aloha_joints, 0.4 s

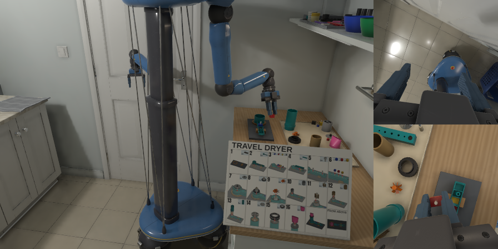R joints 10 1 100 -26 -107 100, 395 -369 965, -19 -40 -90, -89 45 0, 23. L joints 90 0 110 0 -110 -37, 80 564 989, 0 0 -100, 80 -60 0, 94. Torso joints 838. Base. Camera -923 -1092 1547, 61 67 -42, 74 -67 0
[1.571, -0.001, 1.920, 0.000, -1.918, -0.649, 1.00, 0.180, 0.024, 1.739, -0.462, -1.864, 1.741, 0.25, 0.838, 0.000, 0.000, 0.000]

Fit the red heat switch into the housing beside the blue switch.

[1.571, -0.001, 1.919, 0.000, -1.918, -0.650, 1.00, 0.104, 0.071, 1.497, -0.333, -1.889, 2.311, 0.01, 0.838, 0.000, 0.000, 0.000]
